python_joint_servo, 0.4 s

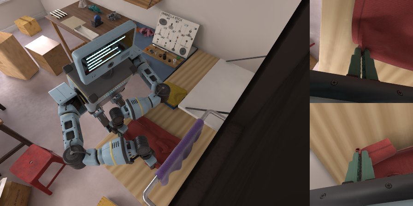R joints 122 30 -90 89 -104 84 -23, 618 -151 865, 26 -3 -97, -96 12 -26, 4. L joints 114 -6 -90 105 -102 85 31, 327 -144 831, 3 -16 -99, 98 18 0, 5. Torso joints 335. Base. Camera 848 -311 1854, -42 40 -81, 73 68 -4
right.servo_j([2.129, 0.521, -1.575, 1.549, -1.814, 1.460, -0.405])
right.gripper.move(0.004)
left.servo_j([1.993, -0.106, -1.563, 1.826, -1.774, 1.487, 0.537])
left.gripper.move(0.005)
torso.move(0.335)
base.move(0.000, 0.000, 0.000)

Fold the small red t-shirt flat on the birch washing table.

right.servo_j([2.179, 0.426, -1.585, 1.605, -1.881, 1.489, -0.394])
right.gripper.move(0.007)
left.servo_j([1.989, 0.001, -1.534, 1.972, -1.804, 1.456, 0.574])
left.gripper.move(0.006)
